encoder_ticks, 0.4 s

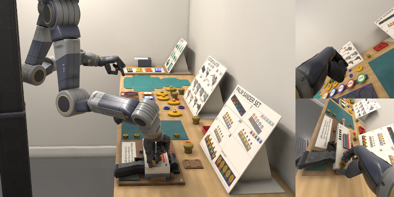R joints 69 17 -17 74 41 -98 -103, 343 -415 63, 1 -1 -100, 61 80 0, 25, tips 15 25 124, 24 66 125, 6 65 125, -10 40 66, -22 39 59. L joints 26 -20 16 112 79 -58 -79, 410 274 220, 62 -16 -76, -74 20 -65, 0, tips 21 -44 80, 17 -48 125, 6 -44 74, -10 -40 66, -22 -39 59. Torso joints 797. Base. Camera -35 -1524 614, 30 92 -27, 95 -30 1
2832,2236,1852,2888,2513,932,878,25,15,25,124,24,66,125,6,65,125,-10,40,66,-22,39,59,2344,1819,2232,3325,2942,1392,1154,0,21,-44,80,17,-48,125,6,-44,74,-10,-40,66,-22,-39,59,797,0,0,2048

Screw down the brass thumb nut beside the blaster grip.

2814,2279,1836,2837,2513,881,799,15,16,36,122,23,62,125,6,60,124,-10,40,64,-21,39,58,2345,1817,2233,3326,2944,1390,1152,0,21,-44,81,17,-48,124,6,-44,75,-10,-40,66,-22,-39,60,797,0,0,2048
